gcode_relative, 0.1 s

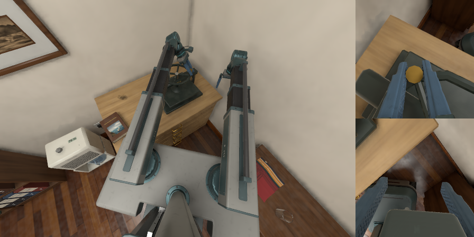R 663 -178 927, 0 0 -100, 0 -100 0, 80. L 712 62 970, -10 -56 -82, -98 17 0, 21. Camera 25 12 1607, 43 10 -90, 21 -98 0

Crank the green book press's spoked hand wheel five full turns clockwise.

T1 G91 G1 X-0.3 Y0.3 Z0.0
T2 G91 G1 X-21.1 Y10.8 Z0.2 A0.0 B0.0 C0.0 S16.8
